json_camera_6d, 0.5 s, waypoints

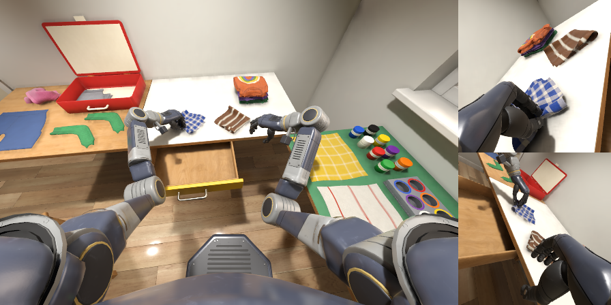R 129 -72 663, -19 44 88, -76 -63 15, 52, tips 15 13 125, 21 80 126, 4 81 125, -12 81 121, -27 83 109. L -244 -134 795, 17 37 91, -59 78 -21, 0, tips 16 -38 125, 21 -53 126, 4 -52 126, -12 -47 121, -27 -49 109. Base. Head 0 54. Camera 1351, 0 -58 -81
{"right": {"position": [0.129, -0.072, 0.663], "rotation": [-0.624, 0.637, -0.452, -0.758, -0.634, 0.153], "gripper": 0.052, "thumb": [0.015, 0.013, 0.125], "index": [0.021, 0.080, 0.126], "middle": [0.004, 0.081, 0.125], "ring": [-0.012, 0.081, 0.121], "little": [-0.027, 0.083, 0.109]}, "left": {"position": [-0.244, -0.134, 0.795], "rotation": [0.791, 0.499, -0.353, -0.587, 0.782, -0.209], "gripper": 0.000, "thumb": [0.016, -0.038, 0.125], "index": [0.021, -0.053, 0.126], "middle": [0.004, -0.052, 0.126], "ring": [-0.012, -0.047, 0.121], "little": [-0.027, -0.049, 0.109]}, "base": [0.000, 0.000, 0.000], "head": [0.001, 0.950]}

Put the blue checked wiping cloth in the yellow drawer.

{"right": {"position": [0.129, -0.071, 0.664], "rotation": [-0.624, 0.637, -0.452, -0.758, -0.634, 0.153], "gripper": 0.053, "thumb": [0.015, 0.012, 0.124], "index": [0.021, 0.081, 0.125], "middle": [0.004, 0.081, 0.125], "ring": [-0.013, 0.081, 0.121], "little": [-0.027, 0.083, 0.109]}, "left": {"position": [-0.246, -0.141, 0.785], "rotation": [0.791, 0.497, -0.357, -0.582, 0.790, -0.190], "gripper": 0.000, "thumb": [0.020, -0.079, 0.103], "index": [0.019, -0.031, 0.115], "middle": [0.005, -0.039, 0.119], "ring": [-0.012, -0.047, 0.122], "little": [-0.027, -0.049, 0.109]}, "base": [0.000, 0.000, 0.000], "head": [0.003, 0.950]}
